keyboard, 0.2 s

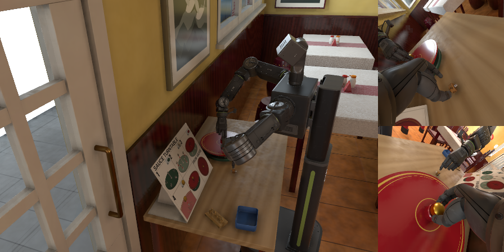R 179 902 1526, 0 100 1, -9 1 -100, 25, tips 12 20 104, 21 58 105, 6 57 105, -8 34 48, -18 34 44. L 212 931 1297, 0 100 0, -28 0 -96, 24, tips 12 -14 105, 13 -65 105, 5 -37 62, -8 -34 56, -18 -33 50. Base. Camera 994, -1 47 88, 100 3 0

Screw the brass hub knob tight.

R> e8 x15 thumb -2 -11 3 index 0 7 1 middle 0 6 2
